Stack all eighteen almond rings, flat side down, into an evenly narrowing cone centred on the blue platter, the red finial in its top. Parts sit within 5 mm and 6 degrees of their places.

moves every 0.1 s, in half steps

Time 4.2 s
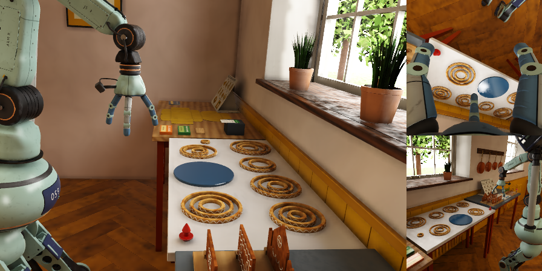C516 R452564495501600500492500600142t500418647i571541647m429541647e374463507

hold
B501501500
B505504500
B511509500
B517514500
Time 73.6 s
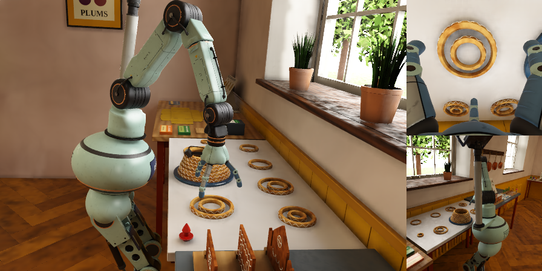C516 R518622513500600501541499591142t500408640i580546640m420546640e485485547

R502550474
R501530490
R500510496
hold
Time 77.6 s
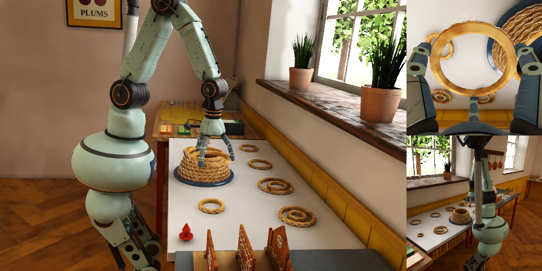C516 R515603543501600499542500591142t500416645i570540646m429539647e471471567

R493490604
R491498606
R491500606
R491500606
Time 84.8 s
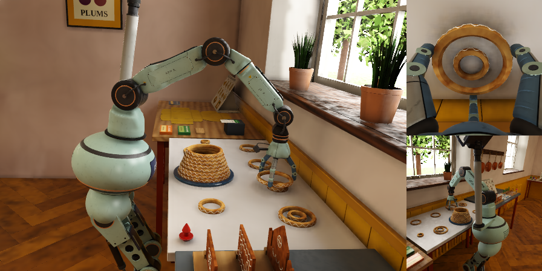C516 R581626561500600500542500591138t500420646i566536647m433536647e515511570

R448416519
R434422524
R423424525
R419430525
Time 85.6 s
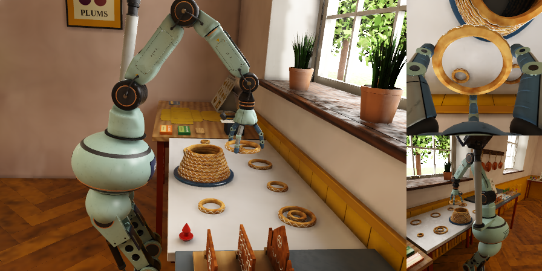C516 R546600573501600500542500591138t500420646i566536647m433536647e485478577

R396492535
R396498535m518494503
R396500535500502500500
R399502533
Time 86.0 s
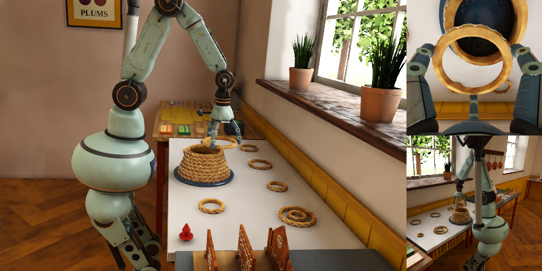C516 R524599580502600500543500590138t500420646i566536647m434536647e470470581

R415516529
R436532522
R465540513
R488536505
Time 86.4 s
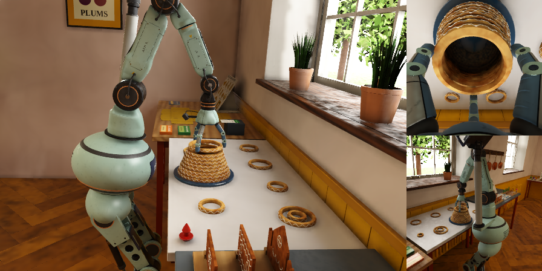C516 R512606584501600500542500591138t500420646i566536647m434536647e466468582

R498520500
hold
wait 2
R500502500t500505502i487495503m513496503
Rt500502500i496498501m504499501
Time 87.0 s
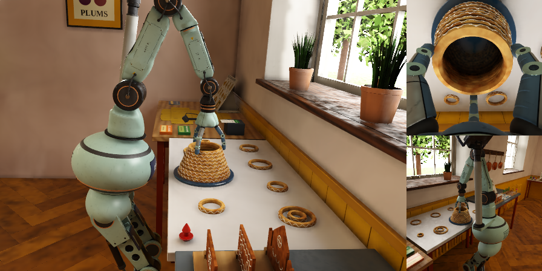C516 R512608584501600500543500590139t500420646i567536647m433537647e469469582

Rt500499500i501501500m499501500
Rt500497500i503502500m497502500
Rt500496499i503502500m497502500
Rt500498500
Rt500500501i502502500m498502500
Rt500501501i501502500
R500496500t500502500i500502500
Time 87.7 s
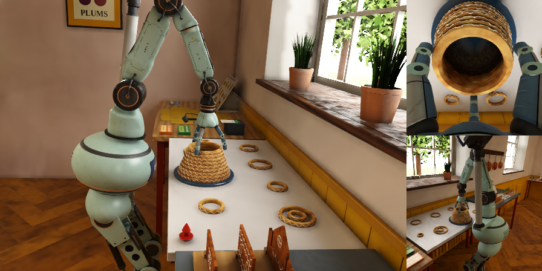C516 R512608584501600500542500591142t500416647i572540646m428540646e469469582

R500478502
R499458508
R495450534
R490456561
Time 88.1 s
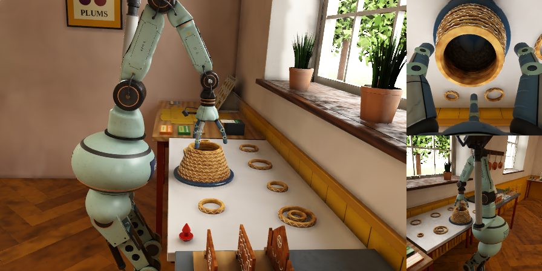C516 R511600587501600500543500590142t500418646i571541646m428540646e461466582

R490474587
R487494601
R487504605m500501500
R486506607
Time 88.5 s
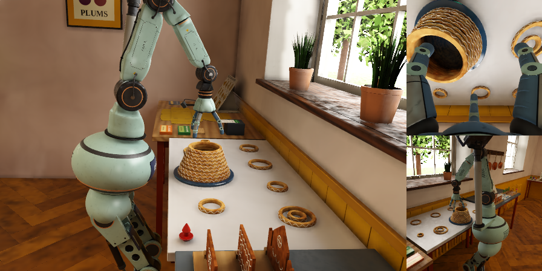C516 R508597608501600499543500590142t500418646i571541646m428541646e459466586

R484514607
R485524603
R487538599
R487550595
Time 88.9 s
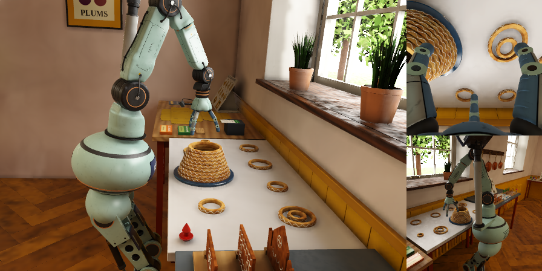C516 R505602630501600499543500590142t500418646i571541646m428541646e466470597

R488560591
R488566585
R489570579
R490572571
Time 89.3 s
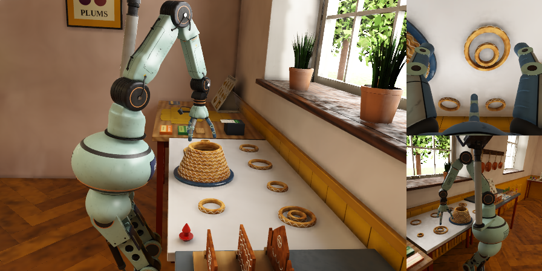C516 R503614647501600499543500590142t500418646i571541646m428541646e475479613

R494566548
R496556524
R497532508
R500510502
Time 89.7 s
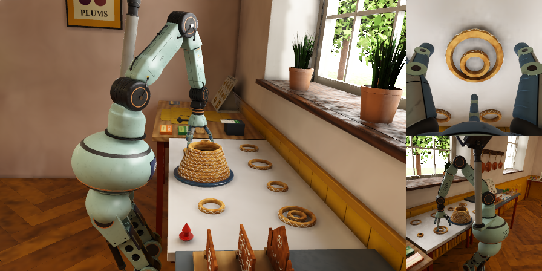C516 R501627656500600500543500590142t500418646i571541646m428541646e480487623

R500502500
hold
R500502500
R502512500
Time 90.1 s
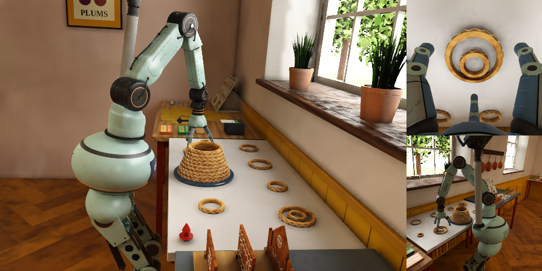C516 R501627656500600500543499590142t500418646i571541646m428541646e480487623

R504524500
R504532500
R502536500
R502532500
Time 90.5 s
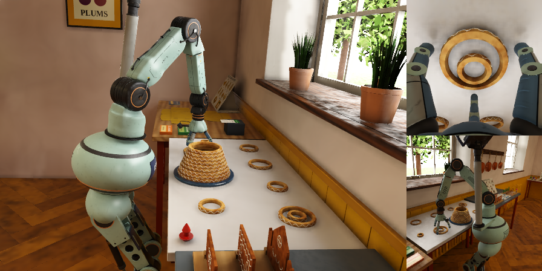C516 R502635656500600500542500591142t500418646i571541646m428541646e483491626

R500524500
R500512500
hold
hold
Rt500513500i489494500m511493500
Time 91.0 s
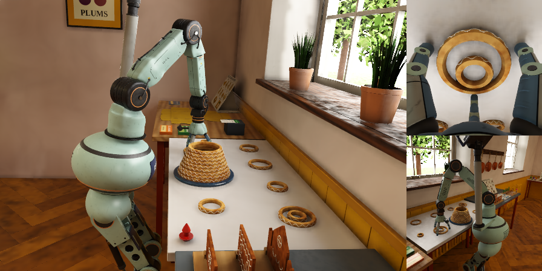C516 R502637656501600501543499590142t500418646i571541646m428542646e485494628

hold
Rt500511500i490494500m510494500
Rt500500501i500501500m511494500
Rt500500502i494496502m506497502
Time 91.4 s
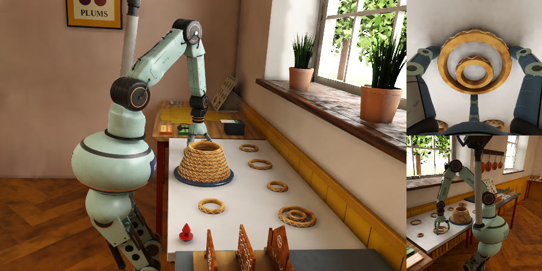C516 R502637656501600501543499590130t500427646i564537646m437536646e485494628

Rt500505502i487492503m510494503
Rt500511502i480489503m514492503
Rt500511502i482490503
hold
Ri483489503
hold
Rt500510502
hold
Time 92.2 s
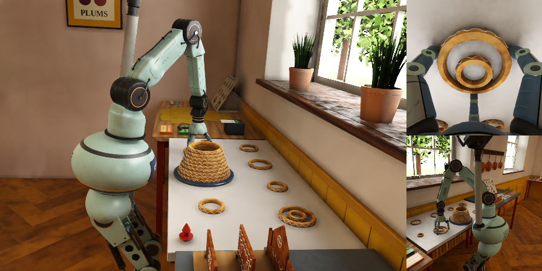C516 R502637656501600501542499591128t500427647i563536647m438535647e485494628

R500492498
R500472498
R501446490
R502424478
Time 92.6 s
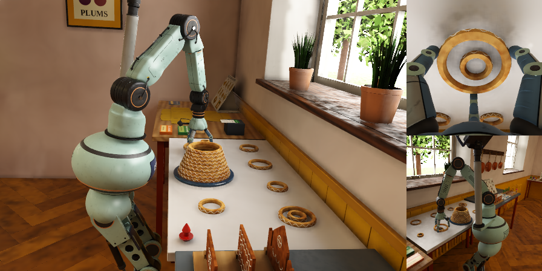C516 R502628655501600501542499591127t500427647i563536647m438534647e482489624

R506414460
R507416440498498502500
R508420428
R511422425i484488503m515494503
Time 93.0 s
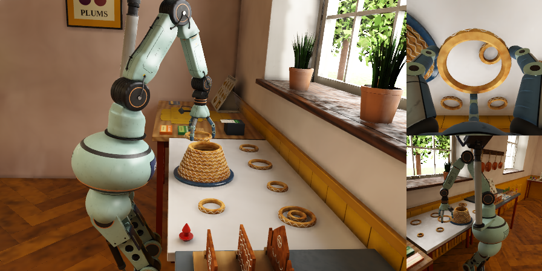C516 R504610641500600500542500591127t500427647i563535647m438534647e473476608

R511428421
R512436415
R512450409
R513466401
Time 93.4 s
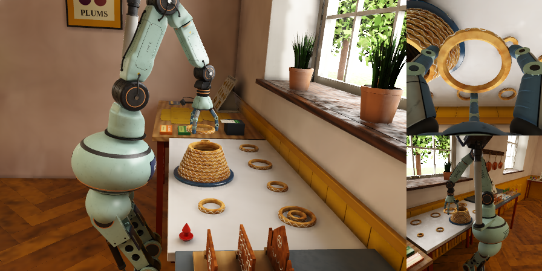C516 R506598625500600501542499591127t500427647i564534647m440534648e462468592

R513482395t501510502m513494502
R516494393
R516498393498500500500
R516500393
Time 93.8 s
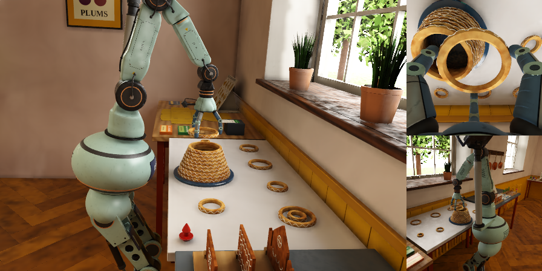C516 R510596599500600501542499591127t500427647i564534647m440534648e457465584

R513510401498500500500
R511528419t501511502i482490503m512493502
R507538446t501511502
R504540474t501511502
